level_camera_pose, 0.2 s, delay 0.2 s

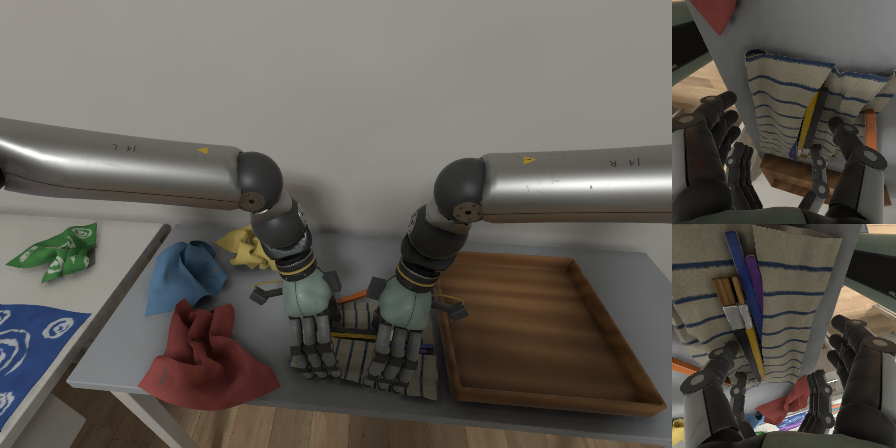R 74 513 276, -27 94 -22, -3 -24 -97, 106, tips 0 -63 145, 23 61 147, 0 61 147, -23 61 146. L -11 516 293, 30 91 -27, 17 23 96, 106, tips 0 63 145, 23 -60 146, 0 -61 146, -23 -61 146. Base. Camera 550, 0 66 76, 100 0 0
R518628319473594478497476403106t500500500i500500500m500500500r500500500 L497629323530591473517523596106t500500500i500500500m500500500r500500500 B500500500

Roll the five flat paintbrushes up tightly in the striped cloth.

R518628318473594478497476403106t500500501r500500501 Lm500501500r500501500
